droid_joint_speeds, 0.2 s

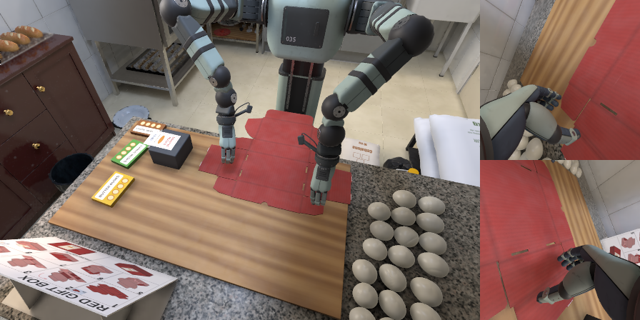R joints 108 32 39 115 32 26 -45, 455 -166 809, -12 -16 -98, 90 39 -17, 64, tips 13 1 106, 18 78 106, 3 77 105, -11 78 102. L joints 107 14 40 87 44 1 -24, 540 159 824, -30 16 -94, -95 6 31, 62, tips 13 -6 104, 18 -84 105, 3 -77 105, -10 -78 102. Torso joints 734. Base. Camera 1075 95 1514, -63 -22 -75, -31 95 -2

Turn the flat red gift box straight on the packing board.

[-0.03, -0.05, 0.00, 0.87, -0.23, 0.43, -0.46, 0.37, 0.001, 0.017, 0.005, 0.000, -0.035, 0.001, 0.000, -0.032, 0.001, 0.000, -0.036, 0.000, -0.30, -1.01, -0.19, -1.65, -0.03, -1.46, 0.22, 0.33, 0.002, -0.022, 0.000, 0.001, 0.013, 0.001, 0.000, -0.017, 0.000, 0.000, -0.009, 0.000, 0.009, 0.000, 0.000, 0.00]
